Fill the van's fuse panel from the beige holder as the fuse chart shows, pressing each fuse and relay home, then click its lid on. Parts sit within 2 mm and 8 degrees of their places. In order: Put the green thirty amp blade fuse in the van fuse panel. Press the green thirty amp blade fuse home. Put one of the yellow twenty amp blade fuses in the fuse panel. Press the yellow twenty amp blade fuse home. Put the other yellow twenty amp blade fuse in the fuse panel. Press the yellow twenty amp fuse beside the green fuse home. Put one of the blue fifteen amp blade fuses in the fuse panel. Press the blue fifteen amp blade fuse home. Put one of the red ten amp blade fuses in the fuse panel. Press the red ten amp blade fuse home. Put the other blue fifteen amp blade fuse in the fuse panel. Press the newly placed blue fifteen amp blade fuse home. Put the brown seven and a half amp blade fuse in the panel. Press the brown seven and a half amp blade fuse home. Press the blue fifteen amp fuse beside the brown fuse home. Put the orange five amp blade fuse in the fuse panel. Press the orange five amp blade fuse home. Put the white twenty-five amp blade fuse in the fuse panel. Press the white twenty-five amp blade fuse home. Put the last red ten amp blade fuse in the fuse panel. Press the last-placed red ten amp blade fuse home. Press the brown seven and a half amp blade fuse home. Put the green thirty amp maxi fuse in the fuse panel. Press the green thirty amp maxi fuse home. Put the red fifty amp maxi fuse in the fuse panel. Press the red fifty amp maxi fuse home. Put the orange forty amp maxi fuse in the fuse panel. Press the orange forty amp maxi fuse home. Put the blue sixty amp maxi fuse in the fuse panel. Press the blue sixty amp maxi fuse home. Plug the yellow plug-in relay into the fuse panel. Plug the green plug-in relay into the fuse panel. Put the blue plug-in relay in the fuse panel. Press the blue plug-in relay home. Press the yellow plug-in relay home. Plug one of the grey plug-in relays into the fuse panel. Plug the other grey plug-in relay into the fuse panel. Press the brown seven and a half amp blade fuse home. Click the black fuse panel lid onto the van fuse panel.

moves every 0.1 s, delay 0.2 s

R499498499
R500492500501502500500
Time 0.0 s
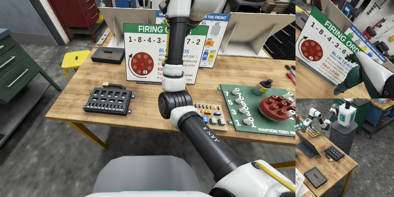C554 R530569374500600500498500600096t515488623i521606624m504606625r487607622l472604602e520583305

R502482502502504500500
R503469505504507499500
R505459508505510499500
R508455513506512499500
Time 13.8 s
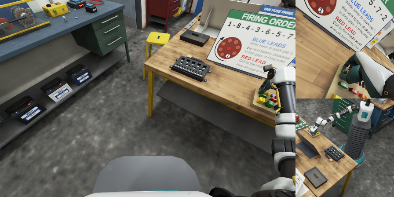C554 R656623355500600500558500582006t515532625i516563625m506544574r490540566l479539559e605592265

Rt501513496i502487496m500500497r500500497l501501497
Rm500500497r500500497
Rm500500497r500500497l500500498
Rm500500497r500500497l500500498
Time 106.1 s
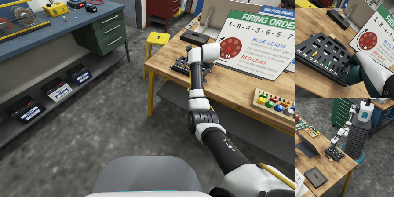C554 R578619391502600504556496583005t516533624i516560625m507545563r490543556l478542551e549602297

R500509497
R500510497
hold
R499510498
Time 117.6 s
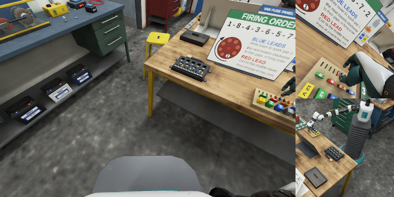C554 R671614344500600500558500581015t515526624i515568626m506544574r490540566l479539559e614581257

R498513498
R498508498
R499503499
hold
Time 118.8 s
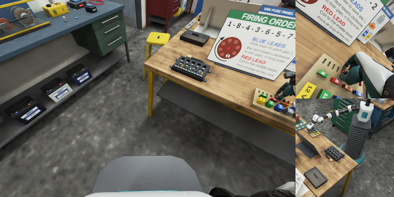C554 R671622344500600500558500581007t515531625i515563626m506544574r490540566l479539559e612585258

Rt501514496i502487495m500500497r500500497
Rt501514496m500500497l501500497
Ri502487496m500500497r500500497
Rm500500497r500500497l501501498
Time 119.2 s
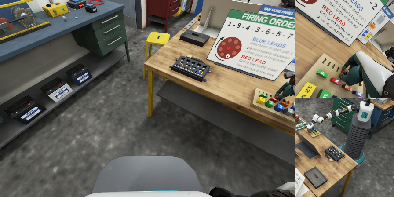C554 R671623344500600500558500581006t515531624i516560626m506544572r490540564l479539558e612585258

Rm500500497l500500498
Rm500500497r500500497l500500498
hold
R498498498m500500497r500500497l500501498
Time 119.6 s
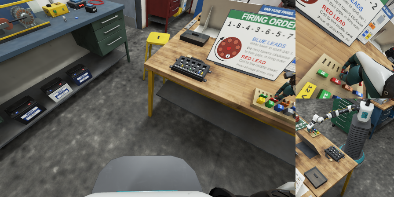C554 R671623344500600500558500581006t515532624i515560626m507544568r491540560l479540555e612585258

R498496498
R499494498m500500497r499501498l500501498
R499491498
R498488498
R498487499m500501498r500501499l500501499
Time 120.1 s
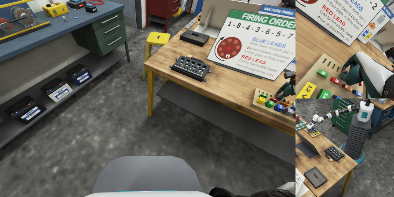C554 R671622344500600500558500581006t515532624i515561626m507544565r490541557l479541552e612584257

R499485499
R499481499
R494476501r500502499
R485474506
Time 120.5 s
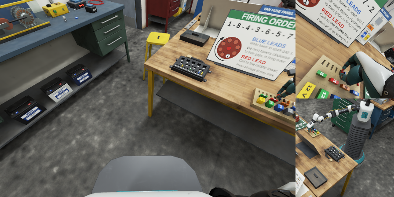C554 R671617344500600500558500581006t515532624i515561626m507545563r490541556l478542551e613582257

R473475512
R460479519
R452483523
R450486525
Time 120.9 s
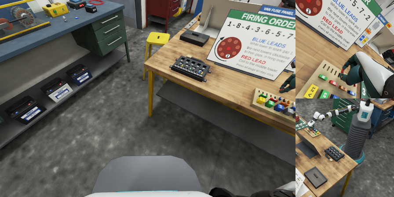C554 R664608348500600500558500581006t515532624i515561626m507545563r490543556l478542551e612583260

R450488525
R449490525500499500500
R449492525
R449493525
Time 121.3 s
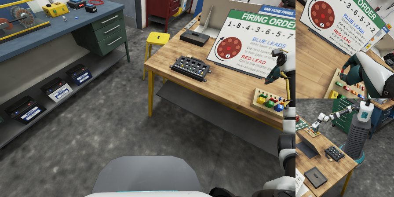C554 R645603358500600500558500581006t515532624i515561626m507545562r490543556l478542551e602590271

R448494525501500500500
R449495525501500499500
R450497525
R449497526500499500500
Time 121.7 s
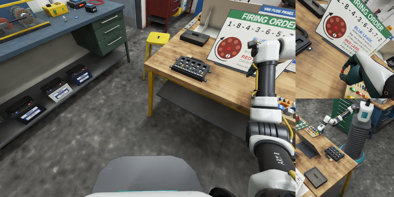C554 R627601367500600501558499582006t515532624i515561626m507545562r490543556l478542551e591595282

R448498526
R449499525501499499500
R449501525
R449502525
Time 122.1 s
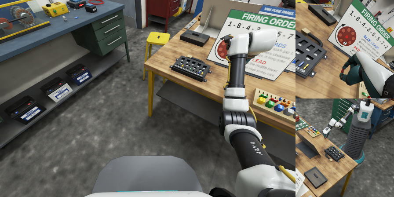C554 R604601379501600501557499582006t515532624i515561626m507545562r490543556l478542551e569597295

R449502525
R449504525501500500500
R452505523
R456507521
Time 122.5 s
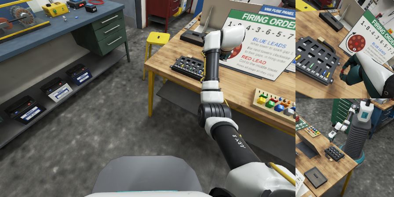C554 R587602388502600502557498582006t515532624i515561626m507545562r490543556l478542551e555595301

R462508518
R468509515
R477509511
R484509507
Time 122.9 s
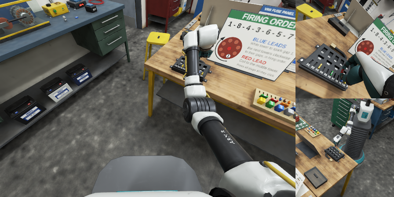C554 R569605397502600502557497582006t515532624i515561626m507545562r490543556l478542551e542591304

R492507503
hold
hold
hold
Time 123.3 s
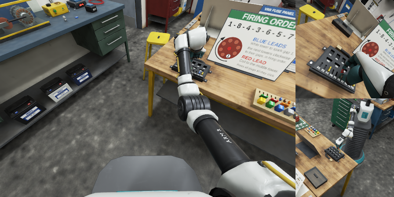C554 R562610401502600502557497582006t515532624i515561626m507545562r490543556l478542551e538590305

R499504499t502515496i503484494
R499511499501499499500t502522492i504477490m500500501
R499515498t502523492i504476490
R499512498t503524491
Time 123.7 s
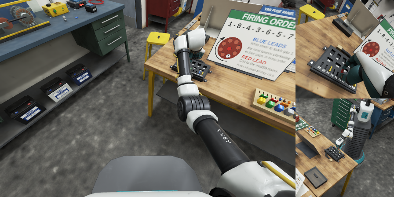C554 R562611401502600502556497582006t515532624i516560626m507545563r490543556l478542551e538590305

R499508499i503476490
R499506499
Rt510523492i498476489m500500499
hold
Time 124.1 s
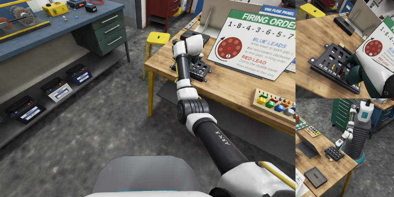C554 R562617401502600503556496583004t511533624i518560626m507545563r490543556l478542551e538593303

Rt508524491i504476490
hold
Rt501525491i504477490
R499499499t501529488i504472486
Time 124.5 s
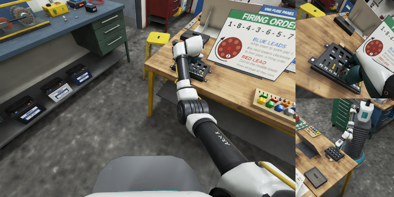C554 R562617401502600503556496583006t518532624i517560626m507545563r490543556l478542551e538593303

R499500499t502530487i502470485
R500502499t505530487i502470484
R501503499i505470485
hold
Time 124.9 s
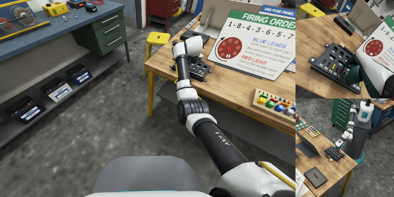C554 R562618401502600503556496583005t516532624i516559626m507545562r490543556l478542551e538594303

hold
R499500499
hold
hold
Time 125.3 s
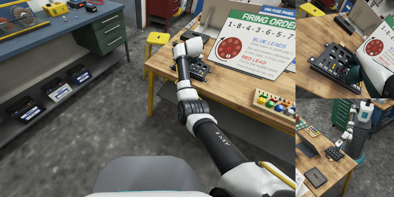C554 R563618401502600503556496583005t518532624i516559625m507545562r490543556l478542551e538594303

R499500499t503535483i507467482
R499501499t504539480i508463479
R499502498i508463478
R499503498i508462478
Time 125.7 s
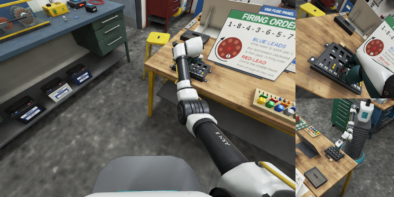C554 R563619401502600503556496583005t518532624i516559625m507545562r490543556l478542551e538594303

Rt503539480i508462477
hold
hold
hold
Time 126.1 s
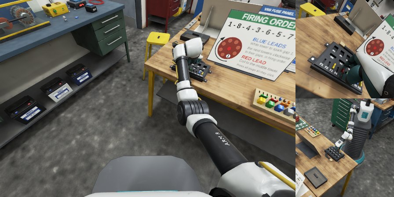C554 R563619401502600503556496583005t517533624i516559625m507545562r490543556l478542551e538594303

R499502498
R499503498
R499503498
R498504498
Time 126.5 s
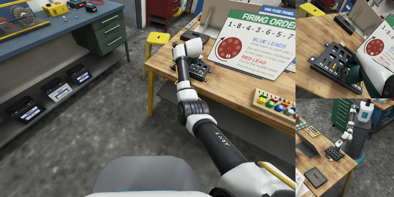C554 R563619401502600504556496583005t516532624i516559625m507545562r490543556l478542551e538594302

hold
hold
R499505497
R499506497
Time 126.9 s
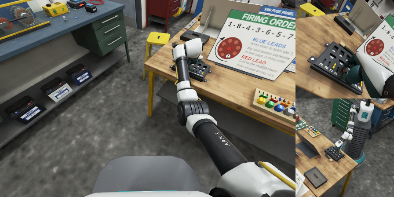C554 R563620401503600504556495583005t516533624i516560625m507545562r490543556l478542551e538594303

R499507497
R499508497
hold
hold
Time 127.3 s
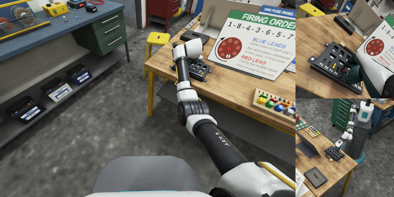C554 R563620401502600504556495583005t516533624i516560625m507545562r490543556l478542551e538595303

R499505498
R499503498
R499500498
R499497498
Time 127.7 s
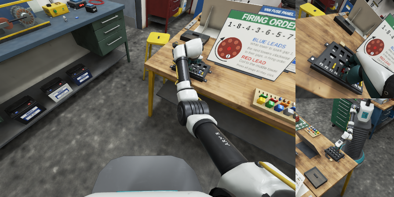C554 R563620401502600504556496583004t516533624i516560625m507545562r490543556l478542551e539594303

R499495499
R498494499
hold
hold
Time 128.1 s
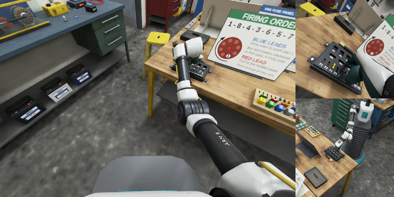C554 R563619401502600503556496583005t516533624i516560625m507545562r490543556l478542551e538594302

hold
hold
R500491498t504534484i507466482
R501485497t503530487i506469485
R506485494501500501500t502528488i505472487
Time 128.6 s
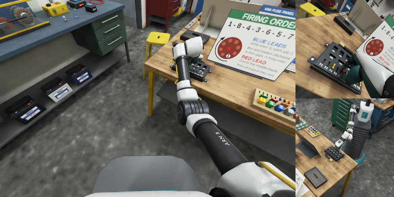C554 R563618401502600503556496583005t516533624i516560625m507545562r490543556l478542551e538594302

R511491491502500503500t502526489i505474488
R515496488502500503500t502525490i505475489
R515498488502500503500t502524491i504476490
R512503489502500503500t502523491i504477490
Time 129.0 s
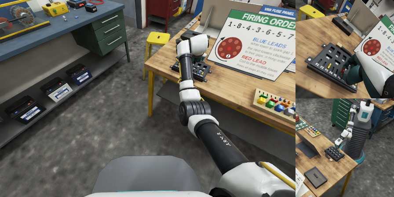C554 R566614399500600505556496583005t515532624i516560625m507545562r490543556l478542551e540595302

R509508492t502523492i504478491
R504510496t503522492
R501510498t507521492
Rt508521493
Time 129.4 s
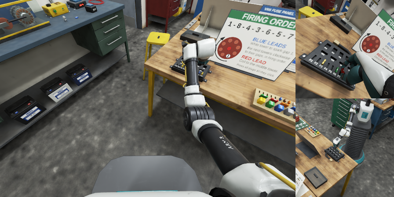C554 R571617395497600507556496583004t512533624i520560626m507545562r490543556l478542551e545599299

R499502499
Ri502479491
hold
hold
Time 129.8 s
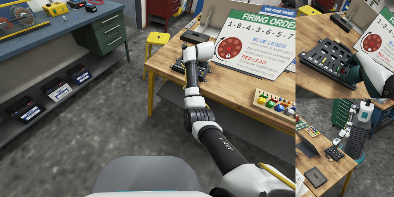C554 R571619395497600507556496583006t516531624i518560626m507545562r490543556l478542551e545601298

R499498499500504500500
R499498498500507500500
R499498498500508500500
R499498499500507500500
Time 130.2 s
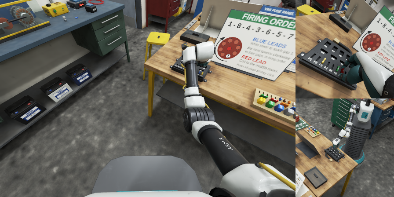C554 R571619395497600507560496580006t516531624i519559626m507545562r490543556l478542551e544600298

R499498499500505500500t505523492
hold
hold
R499498499500503500500
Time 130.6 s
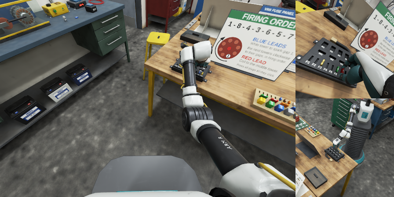C554 R571619395497600507565496576006t517531624i519559626m507545562r490543556l478542551e543600299

R500498498501505500500
R499497498501504500500
Rt503517494i500483493
R499498499t501506498i499494498
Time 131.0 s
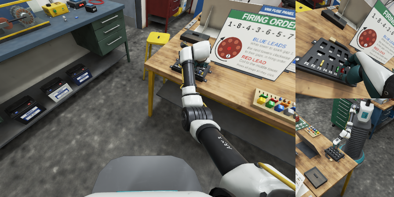C554 R571619395497600508569496572006t517531624i519559626m507545562r490543556l478542551e543600298

Rt500499500i500501500
Rt500497500i501503500
Rt500497500i501504500
hold
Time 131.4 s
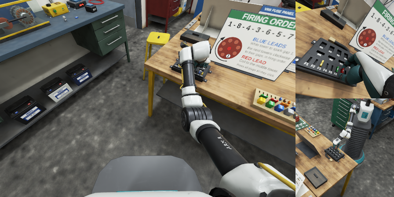C554 R571619395497600508569496572009t518529625i519562626m507545562r490543556l478542551e543600299

Rt499499500i499502500m500499502r500499502l500499501
Ri498501500m500499507r500498504l501498503
Rt498501500i497501500m500498507r500499503l501498506
Rm500499507r500499506l501498504
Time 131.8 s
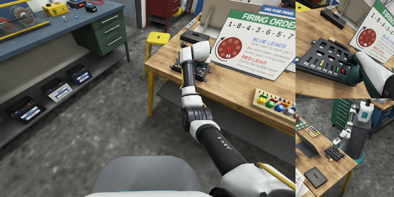C554 R571619395498600508569496572012t517527624i519565626m507545564r490542557l478541552e543600299

Ri498500500m499500505l500500502
Rl500500502
Rt499500500m500500502r500500502l500500502
Ri499500500r500500502
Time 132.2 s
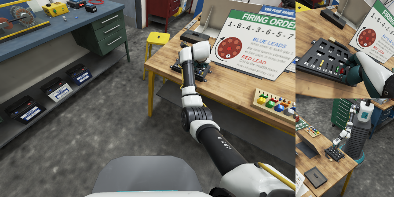C554 R571619395498600508569496572011t516528624i516565626m506543572r490541563l479539556e543600299

Rt500498500i500502500m500500501l500500502
Rt500498500r500500502
Rr500499501
hold
R499497499499497501500
R499497500498492503500
R500497500499489503500
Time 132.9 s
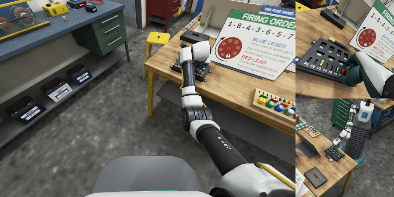C554 R571619395497600508569496572014t515526624i516567626m506543574r490540566l478539559e543600299

R499498500500489502500
R499499499500492501500
R498497500500496500500
R498498499
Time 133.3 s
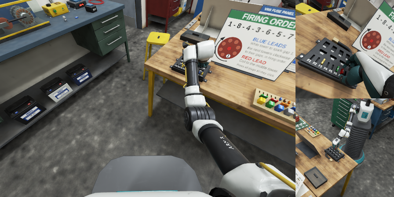C554 R571619395493600506559499580014t515526624i516567626m506543574r490540566l478539559e545600299

hold
hold
Rt500502500i499498500
Rt500506500i500494500
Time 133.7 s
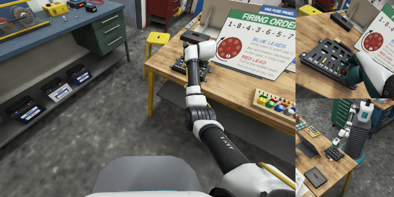C554 R571619395493600505557500582014t515526624i516567626m506543574r490540566l478539559e546600299

Ri500494500
Rt500505500i501493500
Rt500501499i500497499
Rt500505498i501493497m500500499r500500499l501500499
Rt500509497i501490496m500500497r500500497l501500497
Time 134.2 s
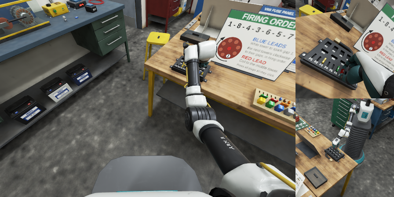C554 R571619395493600505557500582007t515531625i516562626m506543574r490540566l478539559e546600299

Rt501510498i501492498
Rm500500497r500500497l501500497
Rm500500497r500500497l501500498
Rt501508498m500500497l500500498
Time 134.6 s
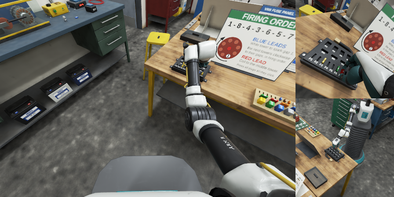C554 R571619395493600505557500582006t515531624i515561625m506544571r490540563l479539557e546600299

Rm500500497r500500497l500500498
hold
R500498500m500500497r500501497l500501498
hold
R500498500m500500497l500501498
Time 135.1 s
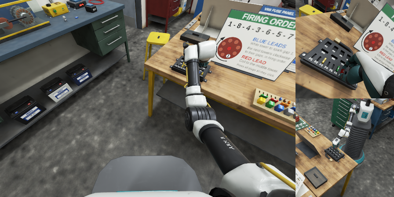C554 R571619395493600505557500582006t515531624i515561626m506544567r491540559l479539554e546600299

Rm500500497r499501499
hold
R499499499t501506498i501494498m500501499
Rt500502500i500498500m500500501r501500500
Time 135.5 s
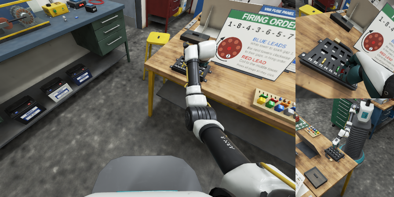C554 R571619395493600505557500582006t515531624i515561626m506544564r490541557l479541552e546599299

Rt500499500i500501500
Rt500497500i500503500
Rt500495500i500505500m500500501
hold
